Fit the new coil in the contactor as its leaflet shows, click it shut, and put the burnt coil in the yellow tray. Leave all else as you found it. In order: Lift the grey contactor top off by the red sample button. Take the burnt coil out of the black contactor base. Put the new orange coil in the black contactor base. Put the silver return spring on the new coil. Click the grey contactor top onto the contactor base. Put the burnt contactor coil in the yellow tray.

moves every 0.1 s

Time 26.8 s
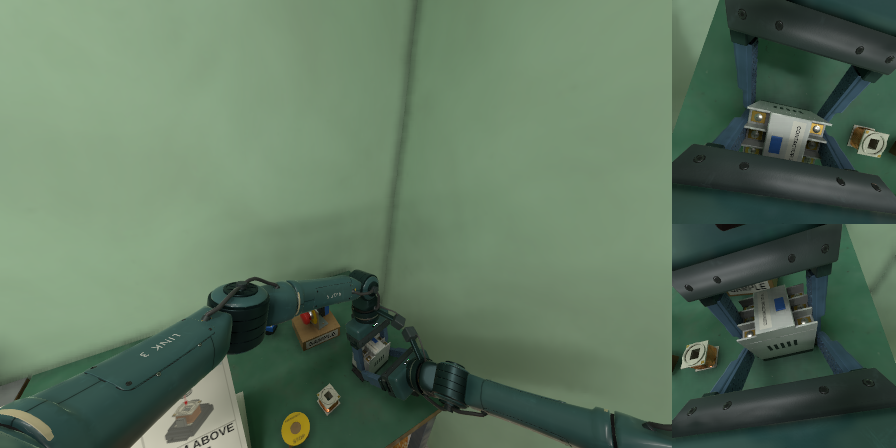C527 R527652353451562561577499564088e600583272 L524652355516597482425500434080e463573318

hold
R499497501499500500500
hold
R503490498501500500500
R501497501
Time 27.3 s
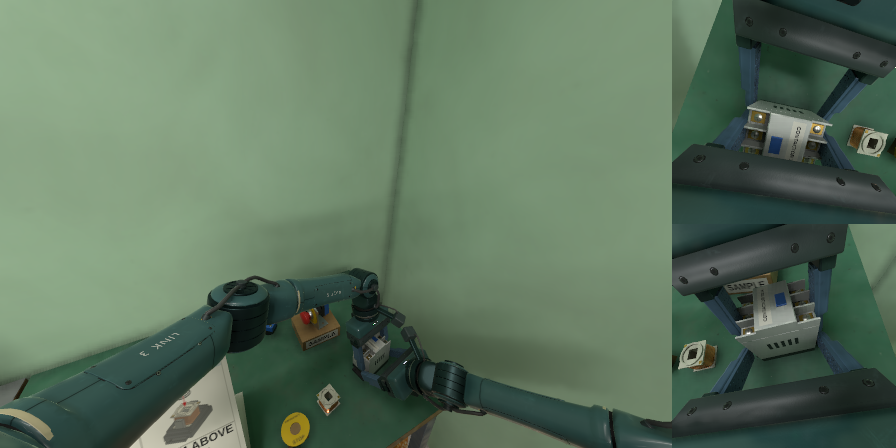C528 R526653352451564560577499564088e600582272 L524651354517597480425499434080e463573317

hold
hold
hold
hold
R500503501499499500500
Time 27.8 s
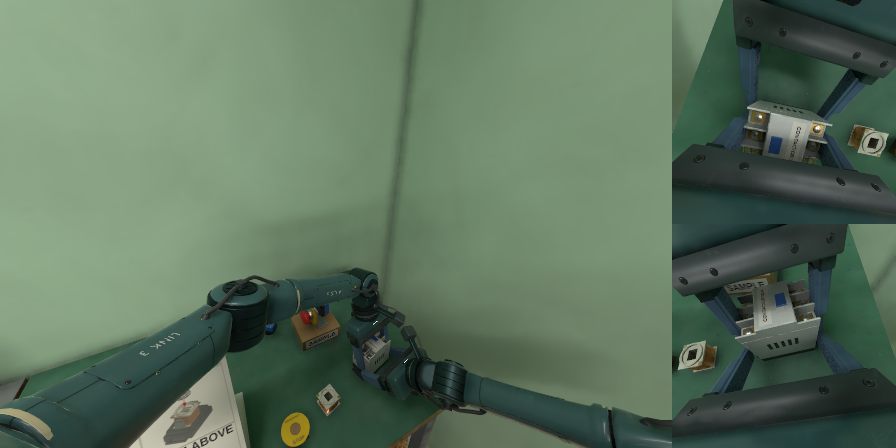C528 R526653352451564560577499564088e600582272 L524651354517597480425499433080e463572317

R501507502497498499500
R500509504
R497509505499499499500
R497508506
R496505505
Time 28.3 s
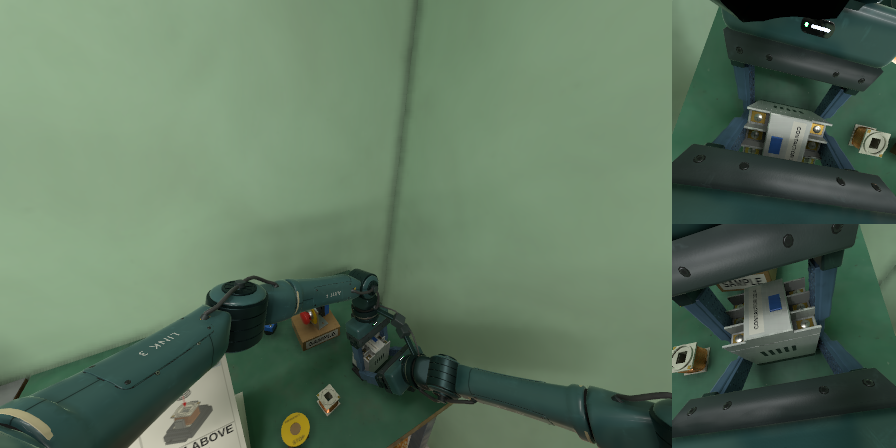C528 R525656355451566557575499566088e596578278 L524652354517597482425500433080e462573317

R498506502
R500507500
R500506499
hold
hold
L500497499
